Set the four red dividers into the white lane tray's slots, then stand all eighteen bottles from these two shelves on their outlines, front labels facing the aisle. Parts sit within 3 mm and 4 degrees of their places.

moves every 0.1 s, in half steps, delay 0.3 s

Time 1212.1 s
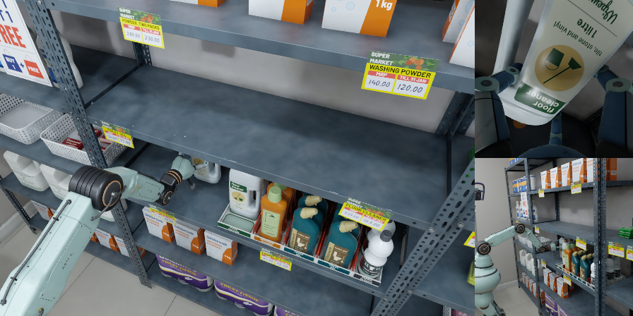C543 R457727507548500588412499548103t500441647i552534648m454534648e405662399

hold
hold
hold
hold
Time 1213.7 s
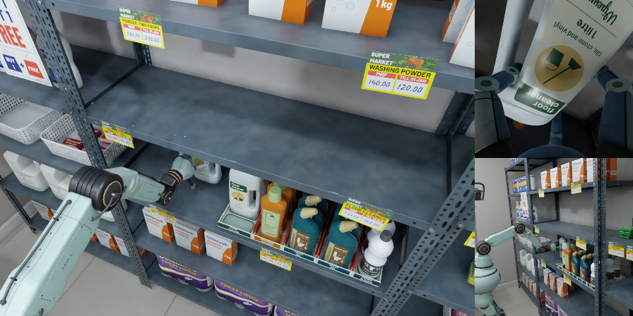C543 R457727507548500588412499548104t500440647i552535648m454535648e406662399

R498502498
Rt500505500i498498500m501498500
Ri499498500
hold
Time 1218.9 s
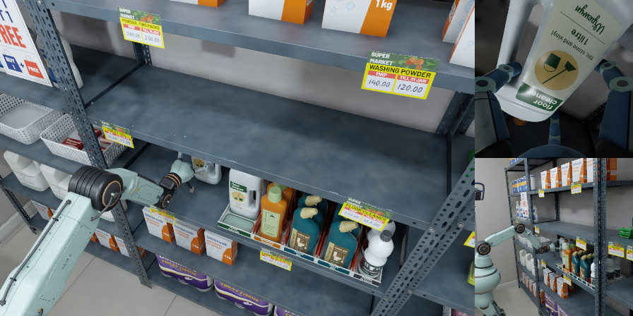C543 R456729504548500588412499548124t500436646i563537646m438538647e406662399

hold
Rm500499500
hold
hold
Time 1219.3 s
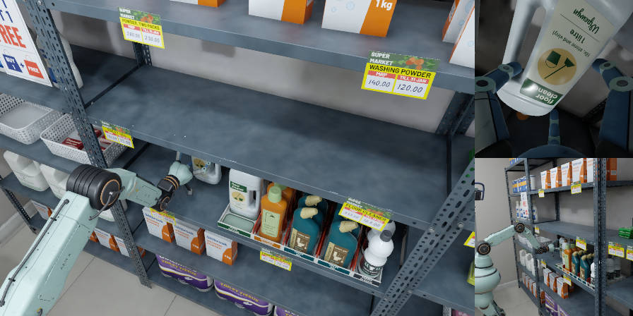C543 R455729501548500588412499548124t500436646i563536647m437537646e405660398

R497500490
R492500479
R487498474
R485500474
R490502483
R497500494
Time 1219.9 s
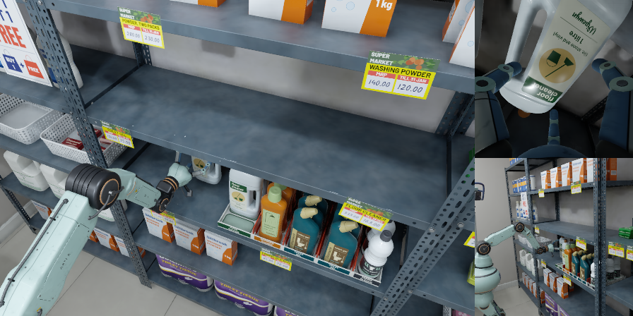C543 R454729499548500588412499548123t500436646i563536647m437537646e405658398

hold
hold
R490500479500502498500
R481500456
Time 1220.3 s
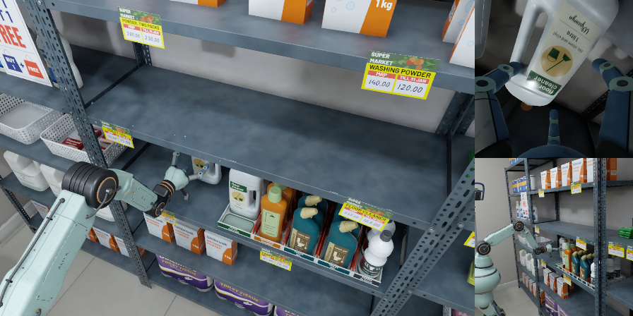C543 R452729495548500588412499548123t500436646i563536647m437537646e404656397

R471500434500502500500
R465500420500502500500
R464498410502502498500
R472498408502504498500
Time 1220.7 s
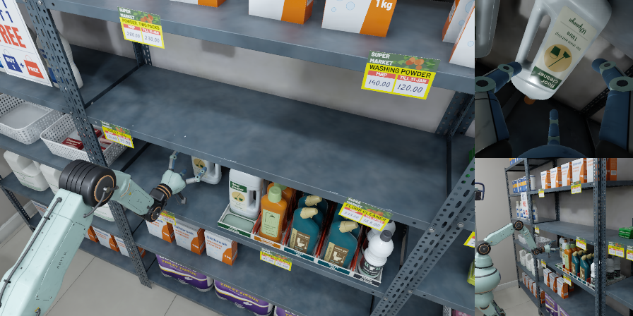C543 R449729489548500588412499548123t500436646i563536647m437537646e404654396

R494500409
R520500410
R547500417
R567500425
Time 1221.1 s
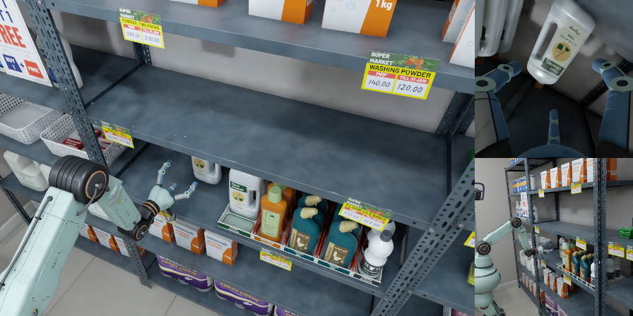C543 R442729469550499587413500550123t500436646i563536647m437537646e402647393

R576502434
R581502442
R589500459
R595500478
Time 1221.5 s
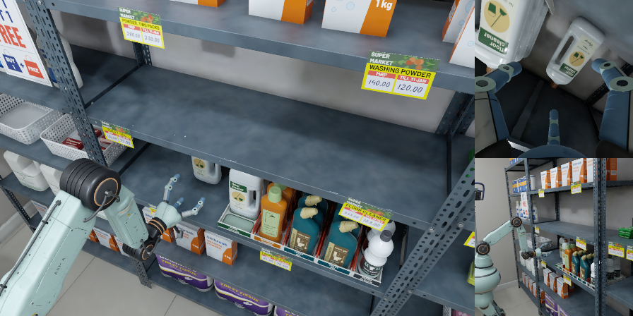C543 R453729451550499586414499550123t500436646i563536647m437537646e411644386

R593500496
R590500508
R569498510
R547500507
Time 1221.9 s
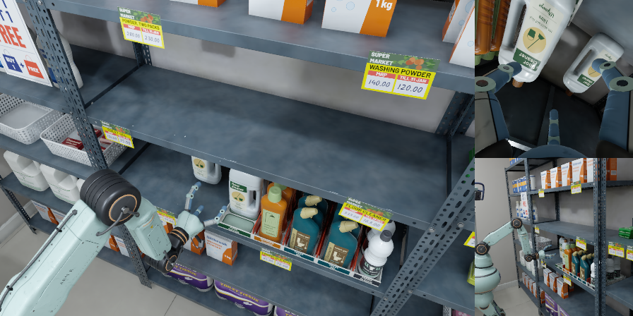C543 R473729443550499586414500550123t500436646i563536647m437537646e425645378

R524500503
hold
hold
hold
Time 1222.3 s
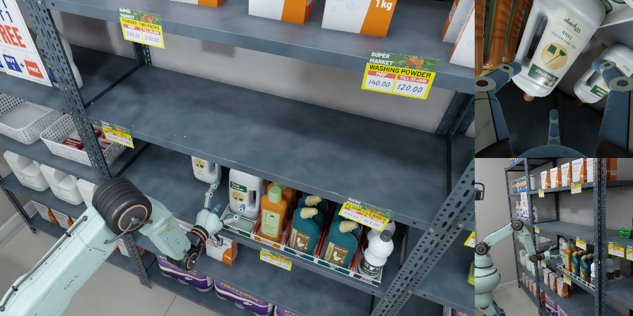C543 R487729445550499586414500550123t500436646i563536647m437537646e431648374

hold
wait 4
R510498519500502500500
R520498536
R523500543
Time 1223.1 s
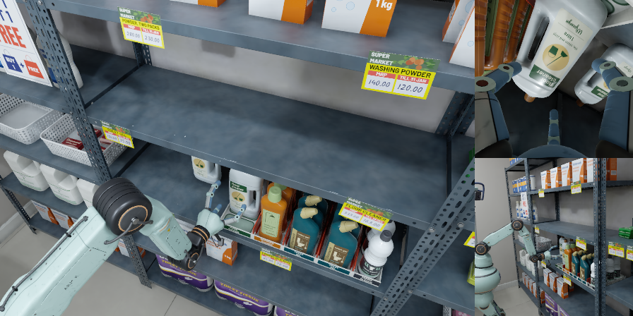C543 R487729445550499586414500550123t500436646i563536647m437537646e432648374

R523500543
R520498538
R517498532
R513500528
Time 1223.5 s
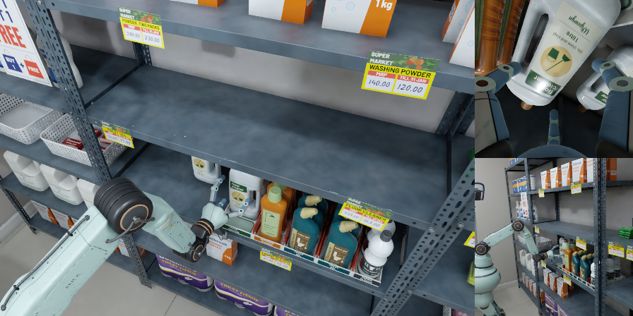C543 R491729452551499586414500551123t500436646i563536647m437537646e431650376

R511500525
R511500525
R510500523
R506500515
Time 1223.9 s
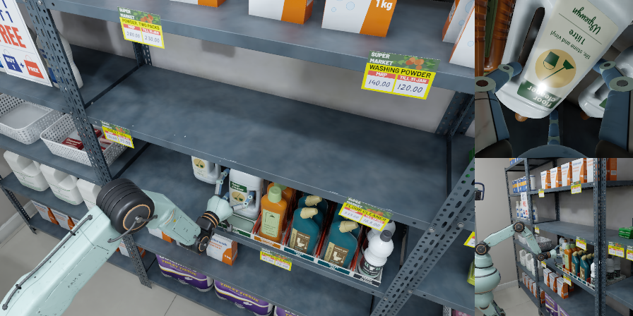C543 R495728459551499586414500551123t500436646i563536647m437537646e431653378

hold
hold
hold
Rt500501501i488493501m512493501
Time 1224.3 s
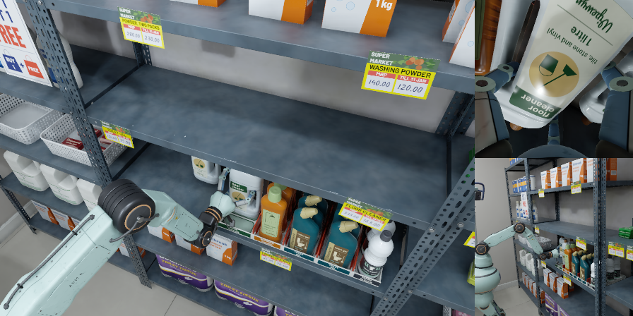C543 R497728463551499586414500551124t500436645i563536647m437537646e431655379

Rt500520500
Ri488493501m511493501
Ri487491500m511493499
Ri485486501m512489500
hold
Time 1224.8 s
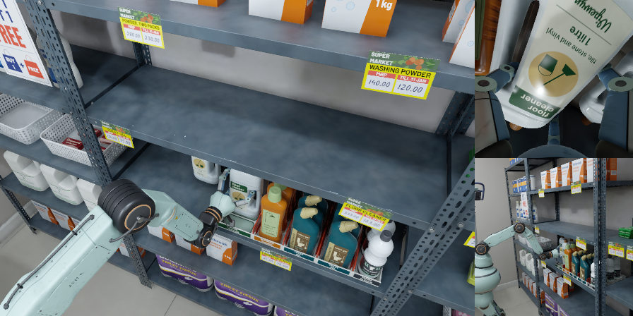C543 R497728463551499586414500551113t500437646i557534647m444533647e431655379

Ri490487501m508490501
Ri493489500m505491500
Ri495490500m504492500
hold
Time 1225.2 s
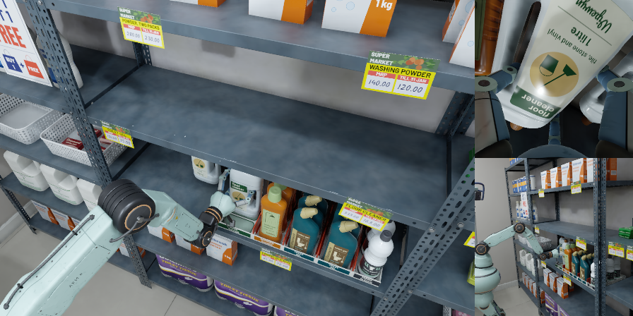C543 R497728463551499586414500551106t500439646i552533647m449532647e431655379

hold
Rt500518500
Rt500520500
hold
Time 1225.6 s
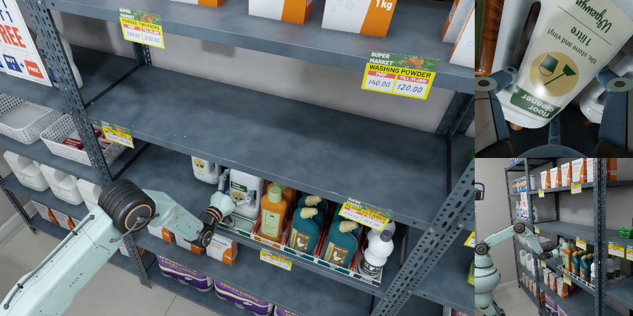C543 R497728463551499586414500551107t500439646i552533647m448532647e431655379

hold
hold
Rt500519499
hold
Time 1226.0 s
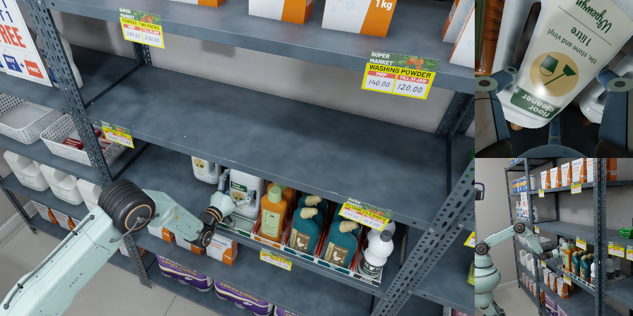C543 R497728463551499586414500551107t500440646i552534647m448533647e431655379

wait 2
R498500500i492490499m508491500
Rt500520499
hold
Ri492489500
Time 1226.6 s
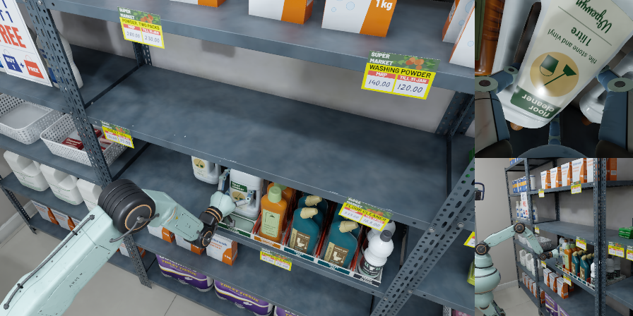C543 R497728463551499586414500551107t500440646i552534647m448533647e431655379

hold
Rm507490500
hold
hold
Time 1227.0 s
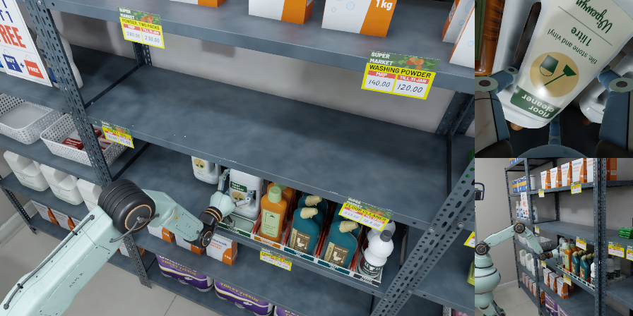C543 R497728463551499586414500551106t500440646i552534646m449533646e431655379

hold
Rt500518500i492489501
Rt500520499
hold
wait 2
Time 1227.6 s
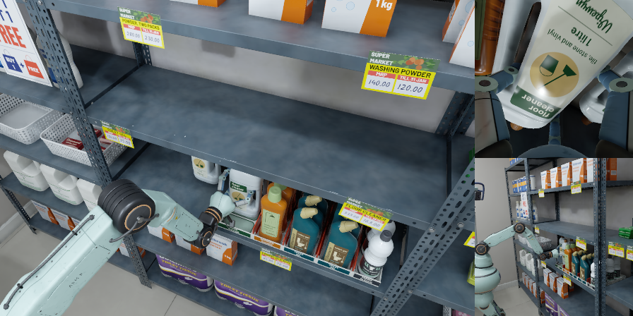C543 R497728463551499586414500551106t500440646i552534646m449533646e431655379

hold
hold
hold
hold
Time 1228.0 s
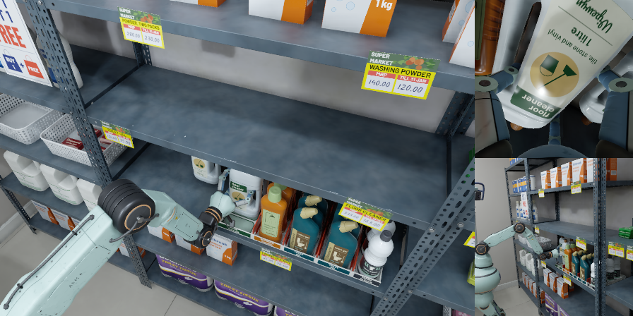C543 R497728463551499586414500551106t500440646i552534646m449533646e431655379

R500498502
R500494502
R498490500
R498488498
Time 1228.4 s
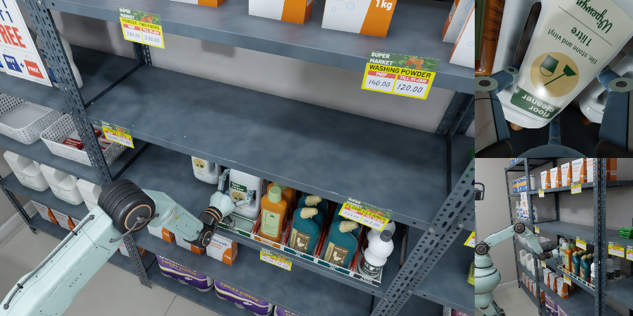C543 R497728463551499586414500551106t500440646i552534646m449533646e431655379

R498486498
R498484496
R498486498
hold
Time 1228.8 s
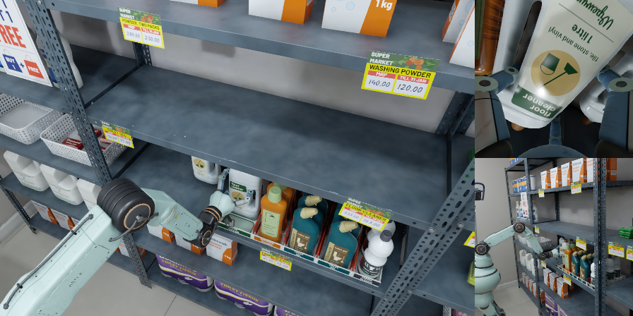C543 R496728463551500586414499551105t500440646i553534646m451534646e431654379

R498490500
hold
hold
hold
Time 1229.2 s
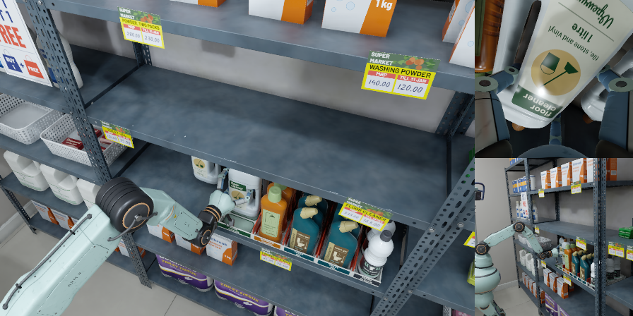C543 R496726463551499586414499551105t500440646i553534646m451534646e430653378

R500496498498500496500
hold
R492488499
R479474504
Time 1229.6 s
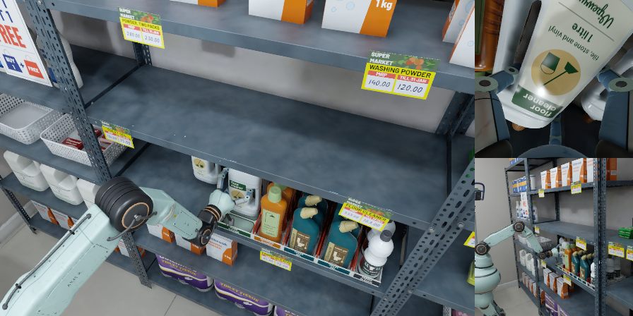C543 R496726463551499586414499551105t500441646i553534646m451534646e430653378

R465466510
R450468517
R439476525500500500500
R432484531
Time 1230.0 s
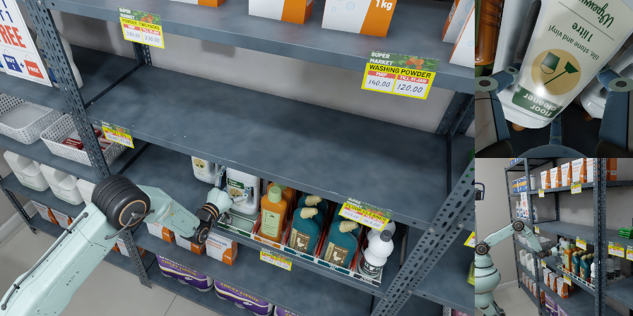C543 R493723464551499586414500551105t500440646i553533646m452534646e429651378

R428496534500500500500
R425500538
R425504540
R423508542
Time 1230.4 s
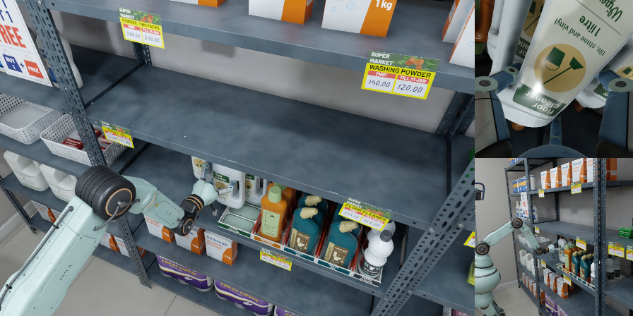C543 R480719470551499586414499551102t500441646i551533646m455534646e421645381

R419510543500500500500
R414510547
R425512540i496491500
R447516528
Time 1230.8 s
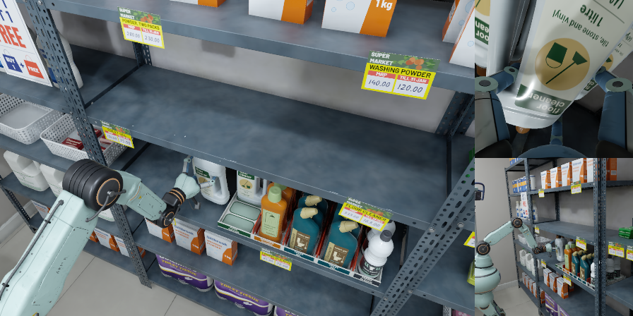C543 R463721479552499586414499552100t500440646i547531647m454537646e412646388

R470518517m502485500
R487518507
R496518500498498500500
hold
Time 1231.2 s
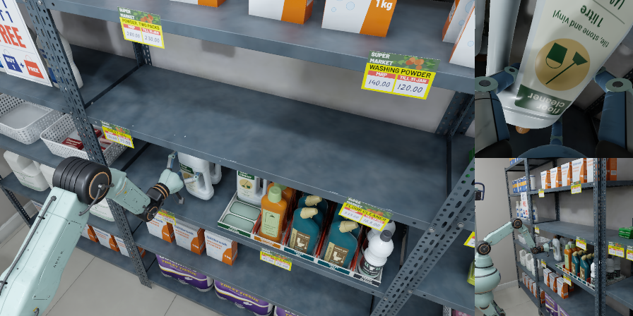C543 R449725487552499586414498552101t500440646i547531647m454537646e402649394

hold
hold
hold
hold
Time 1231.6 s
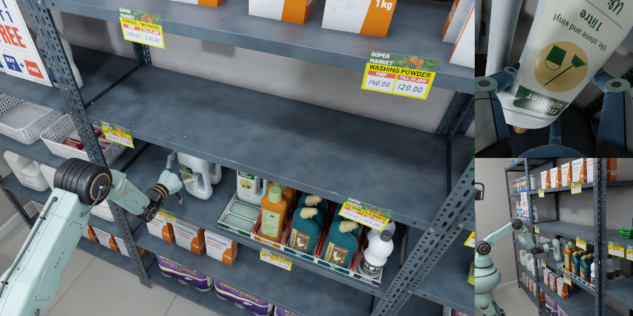C543 R449726488551498586414499551100t500439646i544530647m451534646e402651396

hold
hold
R498510500
hold
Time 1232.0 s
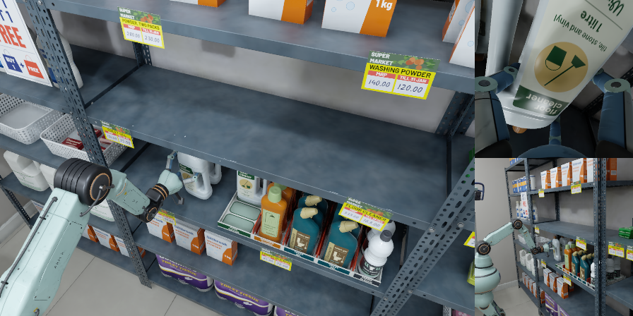C543 R449726488551498586414499551099t500439646i543531647m450533646e402652395

R500508500498500504500
R504506500497500508500
R506508499499500508500
R506508499499500508500
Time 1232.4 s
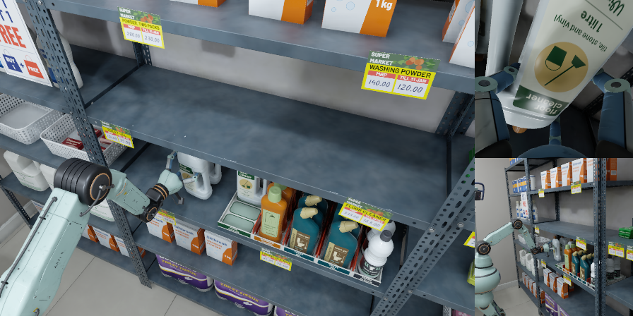C543 R449726488551499586414499551099t500439646i543531647m450533646e402651395

R504508500497500508500
R504508500497500506500
hold
hold
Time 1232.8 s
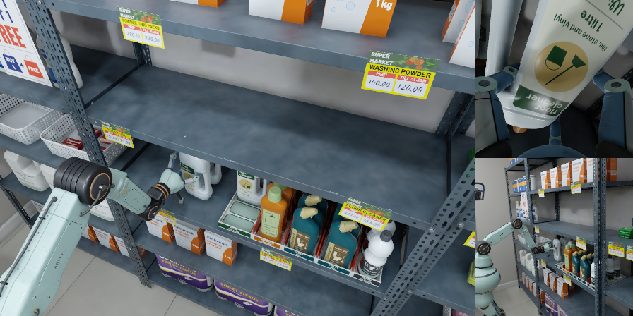C543 R450726488551502586414495551100t500439646i543531647m451534646e402650395

hold
Rt500512500i500495500m503493500
hold
hold
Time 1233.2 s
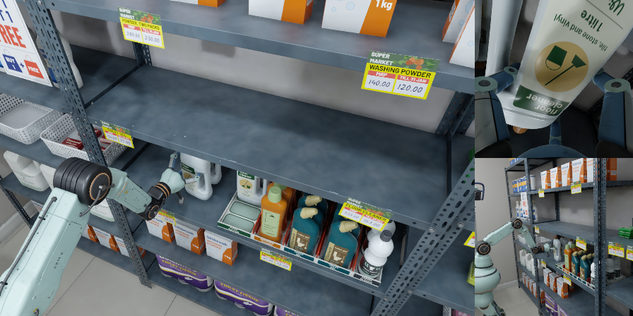C543 R451726488551503586414494551100t500439646i544531647m451534646e403650394

hold
hold
Rt500508500i500496500m502495500
hold
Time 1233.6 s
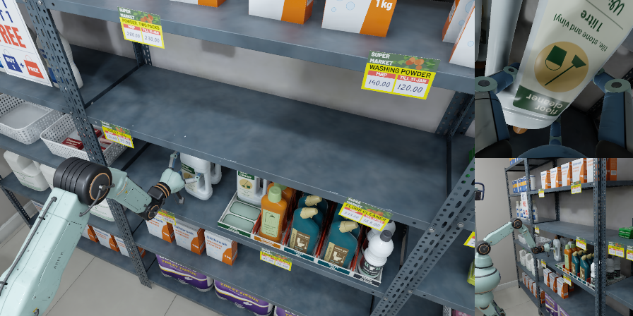C543 R451726488551503586414494551101t500439646i544531647m451535646e403650394

hold
hold
Rm503495501
Rt500505500i500498500m502497500
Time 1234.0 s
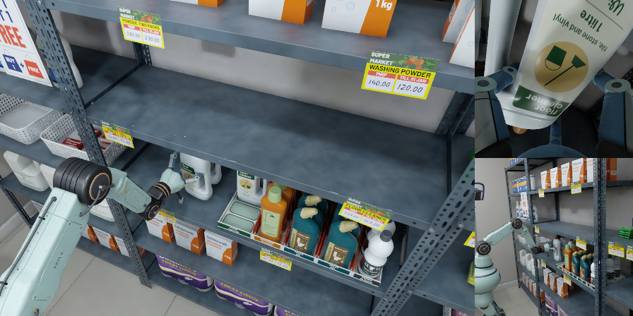C543 R451726488551503586414494551101t500438646i543532647m450535645e403650394

hold
hold
Rt500501500i502501500m498501500
hold
Rt500501500m498501500
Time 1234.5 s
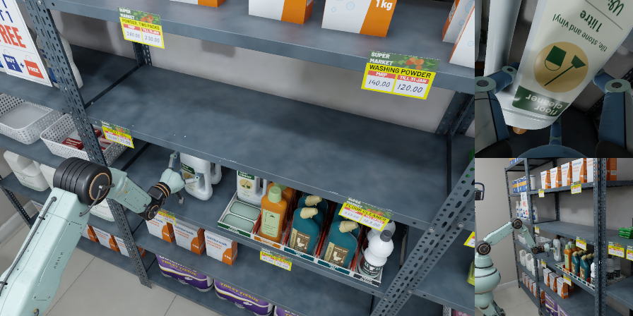C543 R451726488551503586414494551102t500438646i543532646m450535645e403650394

Rt500501500i503500500m498501500
Ri503500500
R500504500500500502500i502501500
Ri502501500m499500500
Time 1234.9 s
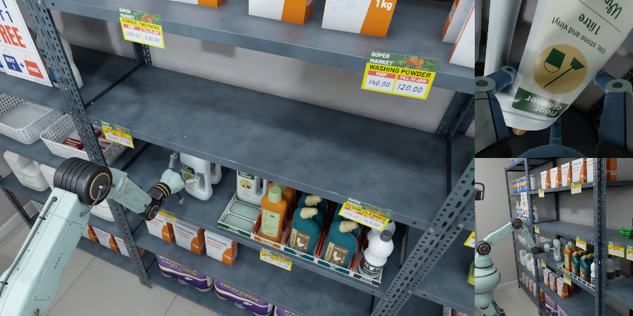C543 R451727488551503586414494551105t500437646i545533646m448537645e403650394

Ri502502500
Rm499500500
Ri502501500
Ri502501500
Ri502501500
Ri502501500
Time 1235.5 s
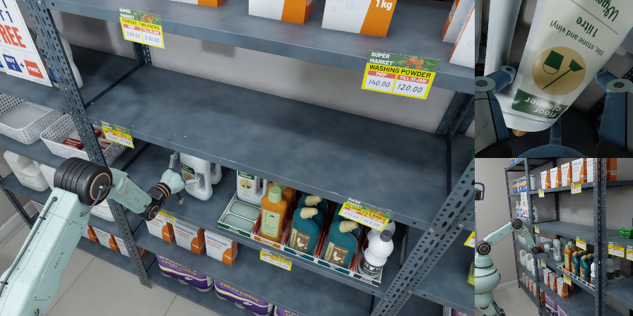C543 R451728488551504586414493551109t500437645i548535647m447537645e403650394

R500504500i502501500
R500506500i502501500
R498508498i502501500
R498506496i502501500
R496506496
R496504496i502501500
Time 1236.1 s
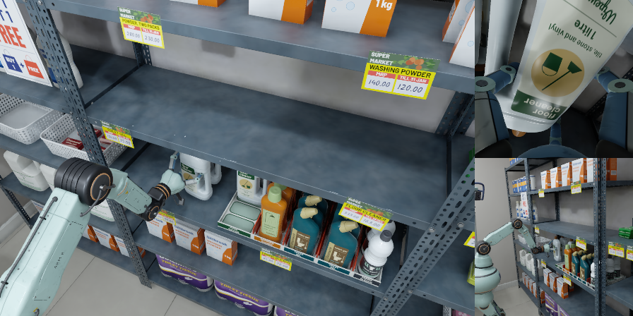C543 R451728488551504586414493551111t500437645i551536647m446538645e403651395

hold
hold
Ri502501500
hold
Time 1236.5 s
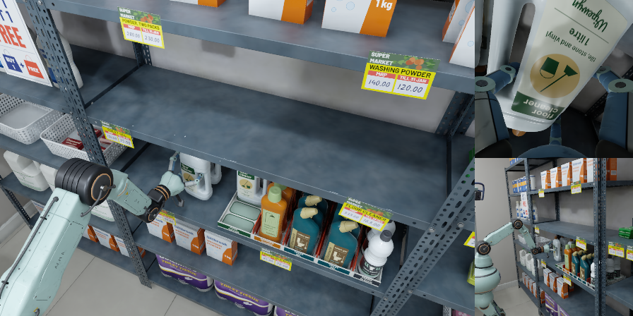C543 R450729487551504586414493551113t500437645i553537647m446538645e403651395

hold
Ri505503500m495502501
R498502498
R498502496m496501502
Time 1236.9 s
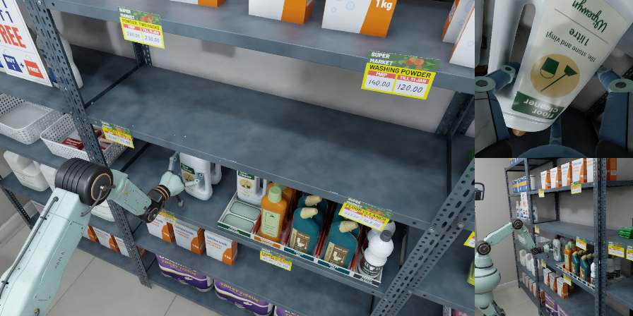C543 R450729487551504586414493551114t500437645i554538647m446538645e403651395

R496500496m497501500
R495498493m499501500
Rm500501499
hold
